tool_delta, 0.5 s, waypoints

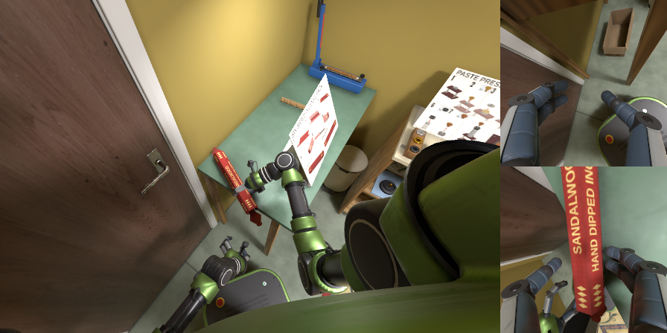R -26 792 386, -44 89 5, 81 38 46, 65, tips 0 -42 145, 12 41 147, -12 40 147. L -62 918 200, -9 75 66, 82 43 -38, 48, tips 0 35 145, 12 -30 146, -12 -30 146. Base. Head -20 57. Camera 1660, 0 84 54, 100 0 0

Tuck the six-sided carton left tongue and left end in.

R499500513500500500501t500500500i500500500m500500500 L533441517498551466502t500499500i500497500m500498500 B500500500 E499500
